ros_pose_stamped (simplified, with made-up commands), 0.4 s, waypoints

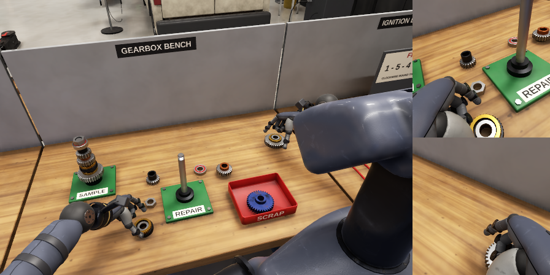R 638 -284 918, -5 47 -88, 99 11 0, 69, tips 15 -10 124, 15 104 124, 6 43 74, -10 40 66, -22 39 60. L 483 259 887, -14 -45 -88, -96 29 0, 49, tips 15 -3 124, 15 -90 125, 7 -43 75, -10 -40 66, -22 -40 60. Camera -64 255 1572, 75 -28 -61, -37 -93 -2
right_pose: {position: {x: 0.6384, y: -0.2841, z: 0.9183}, orientation: {x: -0.648, y: -0.721, z: -0.162, w: 0.182}}
right_gripper: {position: 0.0691}
right_thumb: {thumb_x: 0.0152, thumb_y: -0.0103, thumb_z: 0.1235}
right_index: {index_x: 0.0152, index_y: 0.1042, index_z: 0.1240}
right_middle: {middle_x: 0.0060, middle_y: 0.0434, middle_z: 0.0742}
right_ring: {ring_x: -0.0099, ring_y: 0.0400, ring_z: 0.0659}
right_little: {little_x: -0.0216, little_y: 0.0390, little_z: 0.0598}
left_pose: {position: {x: 0.4830, y: 0.2592, z: 0.8866}, orientation: {x: 0.578, y: -0.780, z: 0.145, w: 0.194}}
left_gripper: {position: 0.0485}
left_thumb: {thumb_x: 0.0147, thumb_y: -0.0033, thumb_z: 0.1244}
left_index: {index_x: 0.0148, index_y: -0.0905, index_z: 0.1255}
left_middle: {middle_x: 0.0067, middle_y: -0.0432, middle_z: 0.0745}
left_ring: {ring_x: -0.0100, ring_y: -0.0401, ring_z: 0.0661}
left_little: {little_x: -0.0216, little_y: -0.0395, little_z: 0.0597}

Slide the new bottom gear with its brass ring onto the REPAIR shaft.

right_pose: {position: {x: 0.6931, y: -0.3296, z: 0.8902}, orientation: {x: -0.684, y: -0.689, z: -0.169, w: 0.170}}
right_gripper: {position: 0.0694}
right_thumb: {thumb_x: 0.0154, thumb_y: -0.0103, thumb_z: 0.1235}
right_index: {index_x: 0.0153, index_y: 0.1041, index_z: 0.1240}
right_middle: {middle_x: 0.0060, middle_y: 0.0434, middle_z: 0.0743}
right_ring: {ring_x: -0.0099, ring_y: 0.0399, ring_z: 0.0659}
right_little: {little_x: -0.0208, little_y: 0.0389, little_z: 0.0590}
left_pose: {position: {x: 0.4830, y: 0.2593, z: 0.8865}, orientation: {x: 0.578, y: -0.780, z: 0.145, w: 0.194}}
left_gripper: {position: 0.0488}
left_thumb: {thumb_x: 0.0143, thumb_y: -0.0029, thumb_z: 0.1244}
left_index: {index_x: 0.0148, index_y: -0.0912, index_z: 0.1254}
left_middle: {middle_x: 0.0066, middle_y: -0.0431, middle_z: 0.0745}
left_ring: {ring_x: -0.0100, ring_y: -0.0402, ring_z: 0.0661}
left_little: {little_x: -0.0210, little_y: -0.0393, little_z: 0.0589}
